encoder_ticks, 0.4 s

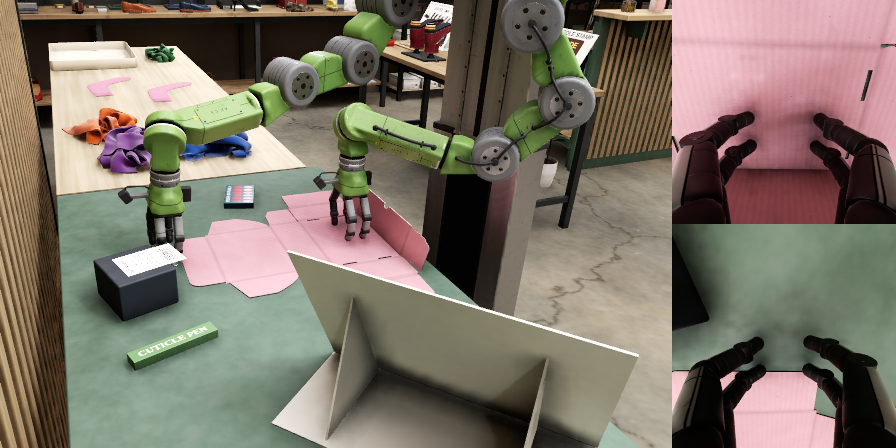R joints 0 38 30 16 146 96 -106, 668 -224 23, 6 -9 -99, -22 -97 7, 43, tips 18 -30 146, 18 30 146, -18 30 146, -18 -30 146. L joints -54 -32 62 73 135 128 -98, 275 -74 18, 0 -1 -100, -29 -96 1, 65, tips 18 40 147, 18 -41 146, -18 -41 146, -18 40 147. Torso joints 723. Base. Camera 1125 877 637, -58 -69 -43, -77 63 4
2053,2477,2385,2233,3708,3140,840,43,18,-30,146,18,30,146,-18,30,146,-18,-30,146,1429,1684,2751,2876,3580,3503,930,65,18,40,147,18,-41,146,-18,-41,146,-18,40,147,723,0,0,2048

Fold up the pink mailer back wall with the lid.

2049,2413,2474,2209,3710,3136,819,44,18,-30,146,18,30,146,-18,30,146,-18,-30,146,1435,1712,2678,2918,3588,3497,929,65,18,40,147,18,-41,147,-18,-40,147,-18,40,147,719,0,0,2048
